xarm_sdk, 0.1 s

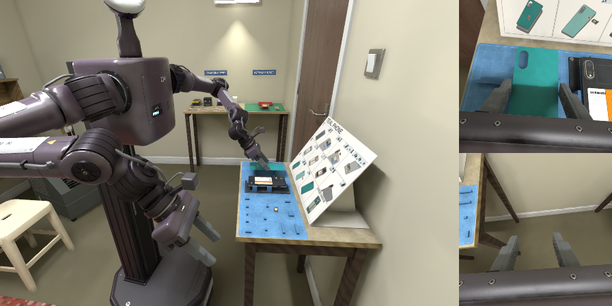R 436 -376 167, 64 9 -77, 14 -99 0, 50. L 500 237 54, 64 11 -76, 16 -99 0, 70. Base. Camera 559 -687 535, -23 88 -42, 97 24 -2
right.set_servo_cartesian([436.0, -376.0, 166.5, -179.9, -40.1, 8.0])
right.set_gripper_position(388)
left.set_servo_cartesian([499.7, 236.6, 54.4, 179.9, -40.5, 9.5])
left.set_gripper_position(543)
base.move(0.0, 0.0, 0.0)

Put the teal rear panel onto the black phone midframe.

right.set_servo_cartesian([436.0, -376.3, 166.4, -179.8, -40.1, 8.0])
left.set_servo_cartesian([505.6, 190.3, 61.4, 180.0, -40.5, 9.6])
left.set_gripper_position(522)
base.move(-0.1, 0.1, 0.0)
